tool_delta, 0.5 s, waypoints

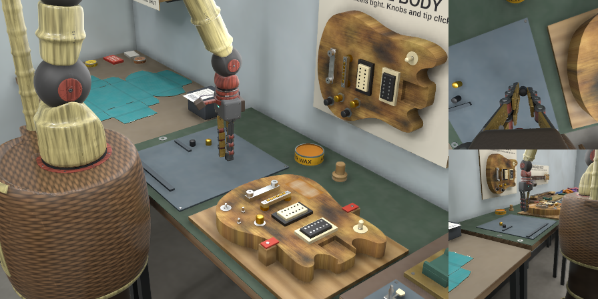R -5 789 1448, 0 100 1, 34 1 -94, 18. Base. Camera 1695, -1 47 88, 100 2 0

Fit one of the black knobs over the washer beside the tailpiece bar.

R427687472498499503483 B500500500
